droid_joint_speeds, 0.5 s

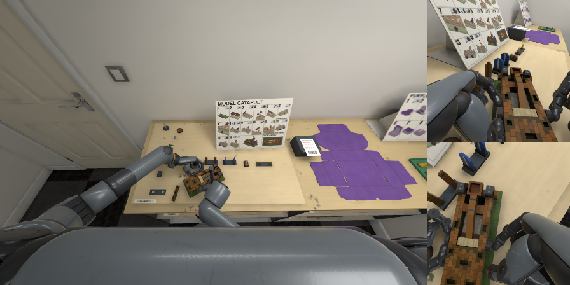R joints -16 12 -58 108 -12 -74 146, 320 51 67, 19 72 -67, 14 -70 -70, 13, tips 17 25 124, 25 67 125, 6 44 75, -13 40 67. L joints 15 39 -44 86 94 -50 -24, 416 82 42, -49 -44 -75, -70 72 3, 8, tips 14 -29 107, 25 -62 110, 6 -45 63, -14 -43 57. Torso joints 870. Base. Head 0 56. Camera 122 0 773, 56 0 -83, 0 -100 0

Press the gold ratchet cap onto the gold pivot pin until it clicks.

[0.00, 0.00, 0.00, 0.00, 0.00, 0.00, 0.00, 0.86, 0.000, 0.000, 0.000, 0.000, 0.000, 0.000, 0.000, 0.000, 0.000, 0.000, 0.000, 0.000, 0.00, 0.00, 0.00, 0.00, 0.00, 0.00, 0.00, 0.80, 0.006, 0.013, 0.001, 0.001, -0.011, -0.002, 0.000, 0.001, 0.019, 0.000, 0.005, 0.018, 0.000, 0.000, 0.000, 0.000, 0.00, 0.00]
